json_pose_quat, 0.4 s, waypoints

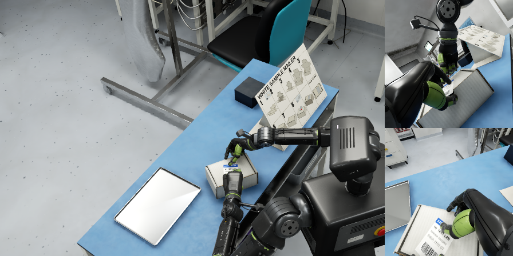R 534 238 95, -19 62 -76, 98 5 -21, 17, tips 15 25 124, 15 70 126, 7 43 74, -10 40 66, -21 39 59. L 436 231 86, 64 -24 -72, -68 26 -69, 16, tips 15 -25 125, 15 -68 126, 7 -44 74, -10 -40 66, -21 -39 59. Base. Camera -613 558 1593, 67 -11 -73, -27 -96 -11
{"right": {"position": [0.534, 0.238, 0.095], "rotation": [0.307, -0.672, -0.655, -0.158], "gripper": 0.017, "thumb": [0.015, 0.025, 0.124], "index": [0.015, 0.070, 0.126], "middle": [0.007, 0.043, 0.074], "ring": [-0.010, 0.040, 0.066], "little": [-0.021, 0.039, 0.059]}, "left": {"position": [0.436, 0.231, 0.086], "rotation": [0.211, -0.526, 0.765, -0.305], "gripper": 0.016, "thumb": [0.015, -0.025, 0.125], "index": [0.015, -0.068, 0.126], "middle": [0.007, -0.044, 0.074], "ring": [-0.010, -0.040, 0.066], "little": [-0.021, -0.039, 0.059]}, "base": [0.000, 0.000, 0.000]}

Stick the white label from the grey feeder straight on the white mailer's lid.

{"right": {"position": [0.527, 0.224, 0.114], "rotation": [0.287, -0.666, -0.665, -0.178], "gripper": 0.015, "index": [0.015, 0.067, 0.125], "middle": [0.007, 0.044, 0.073]}, "left": {"position": [0.436, 0.232, 0.087], "rotation": [0.215, -0.525, 0.764, -0.307], "gripper": 0.009, "thumb": [0.013, -0.032, 0.123], "little": [-0.021, -0.040, 0.059]}}
